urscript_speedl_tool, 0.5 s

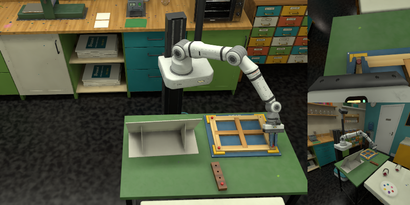R 697 1416 1089, 2 77 -64, -100 0 -3, 14. Base. Camera 1470, -1 70 72, 100 1 0

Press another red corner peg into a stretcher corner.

speedl(in_tool([-0.012, 0.000, 0.015, 0.00, 0.00, 0.00]), a=5)
rq_move(254)
set_base([0.000, 0.000, 0.000])
